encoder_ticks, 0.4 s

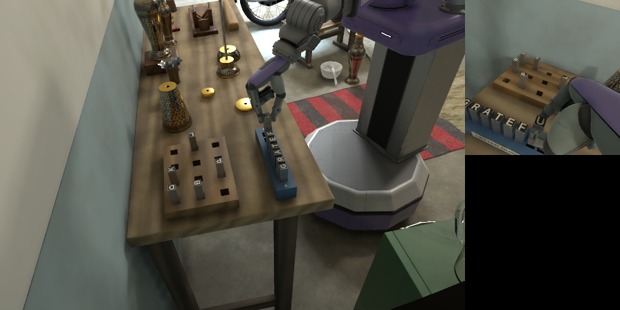R joints -22 90 30 -10 -47 52, 658 257 100, 13 41 -90, 95 -30 0, 0, tips 16 37 121, 16 63 122, 7 33 70, -8 29 64, -17 31 57. Torso joints 578. Base. Camera 970 783 564, -27 -67 -69, -89 45 -9
1794,3069,30,1939,1517,2642,0,16,37,121,16,63,122,7,33,70,-8,29,64,-17,31,57,578,0,0,2048

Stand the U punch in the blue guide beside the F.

1788,3064,27,1916,1526,2661,0,18,53,114,18,46,117,7,32,70,-8,29,64,-16,31,57,578,0,0,2048
